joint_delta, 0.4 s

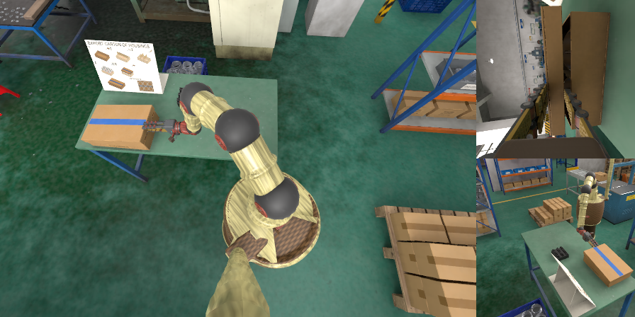R joints 0 55 44 62 130 69 -76, 794 198 111, 68 71 -16, -11 -11 -99, 33. Torso joints 404. Base. Camera 28 156 1021, 30 -25 -92, -62 -78 1

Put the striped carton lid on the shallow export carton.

R504542500468505533489468 B500500500
